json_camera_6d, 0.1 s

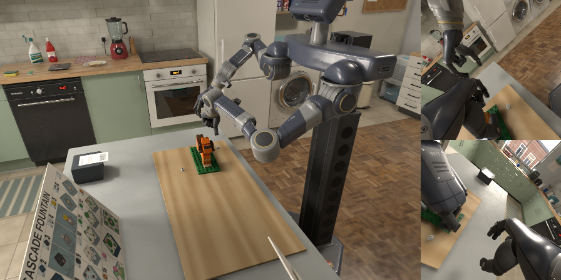R -18 -128 1435, 3 88 48, -97 14 -18, 51, tips 15 14 124, 24 80 126, 6 79 125, -10 40 66, -21 39 59. L 22 -36 1325, 6 88 47, 15 46 -87, 24, tips 16 -19 106, 16 -74 108, 6 -43 74, -10 -40 64, -21 -38 58. Base. Camera 699, -3 -88 -47
{"right": {"position": [-0.018, -0.128, 1.435], "rotation": [0.226, 0.459, -0.859, -0.974, 0.136, -0.184], "gripper": 0.051, "thumb": [0.015, 0.014, 0.124], "index": [0.024, 0.080, 0.126], "middle": [0.006, 0.079, 0.125], "ring": [-0.010, 0.040, 0.066], "little": [-0.021, 0.039, 0.059]}, "left": {"position": [0.022, -0.036, 1.325], "rotation": [0.987, -0.122, 0.108, 0.152, 0.462, -0.874], "gripper": 0.024, "thumb": [0.016, -0.019, 0.106], "index": [0.016, -0.074, 0.108], "middle": [0.006, -0.043, 0.074], "ring": [-0.010, -0.040, 0.064], "little": [-0.021, -0.038, 0.058]}, "base": [0.000, 0.000, 0.000]}

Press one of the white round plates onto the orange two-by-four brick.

{"right": {"position": [-0.018, -0.128, 1.435], "rotation": [0.227, 0.459, -0.859, -0.973, 0.136, -0.184], "gripper": 0.051, "thumb": [0.015, 0.013, 0.124], "index": [0.024, 0.080, 0.126], "middle": [0.006, 0.080, 0.125], "ring": [-0.010, 0.040, 0.065], "little": [-0.021, 0.039, 0.059]}, "left": {"position": [0.032, -0.007, 1.358], "rotation": [0.989, -0.102, 0.109, 0.144, 0.464, -0.874], "gripper": 0.025, "thumb": [0.016, -0.019, 0.106], "index": [0.016, -0.074, 0.108], "middle": [0.006, -0.043, 0.074], "ring": [-0.010, -0.040, 0.066], "little": [-0.021, -0.039, 0.059]}, "base": [0.000, 0.000, 0.000]}
